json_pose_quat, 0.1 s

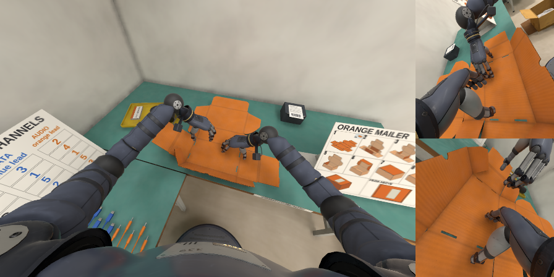R 519 -98 15, 2 2 -100, 32 95 3, 96, tips 15 -11 123, 21 104 125, 4 107 125, -12 107 122, -28 104 102. L 532 63 112, -1 2 -100, -13 99 2, 60, tips 15 -9 124, 21 -84 125, 4 -84 126, -12 -84 122, -28 -86 109. Base. Head 5 52. Camera 124 5 631, 62 5 -78, 8 -100 0
{"right": {"position": [0.519, -0.098, 0.015], "rotation": [0.008, 0.161, 0.987, 0.013], "gripper": 0.096, "thumb": [0.015, -0.011, 0.123], "index": [0.021, 0.104, 0.125], "middle": [0.004, 0.107, 0.125], "ring": [-0.012, 0.107, 0.122], "little": [-0.028, 0.104, 0.102]}, "left": {"position": [0.532, 0.063, 0.112], "rotation": [0.003, 0.066, -0.998, -0.011], "gripper": 0.060, "thumb": [0.015, -0.009, 0.124], "index": [0.021, -0.084, 0.125], "middle": [0.004, -0.084, 0.126], "ring": [-0.012, -0.084, 0.122], "little": [-0.028, -0.086, 0.109]}, "base": [0.000, 0.000, 0.000], "head": [0.080, 0.902]}

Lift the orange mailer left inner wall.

{"right": {"position": [0.518, -0.097, 0.007], "rotation": [0.004, 0.159, 0.987, 0.009], "thumb": [0.015, -0.007, 0.124], "index": [0.021, 0.106, 0.124], "middle": [0.004, 0.109, 0.125], "little": [-0.028, 0.105, 0.102]}, "left": {"position": [0.538, 0.061, 0.067], "rotation": [0.003, 0.067, -0.998, -0.018], "thumb": [0.016, -0.010, 0.124]}}
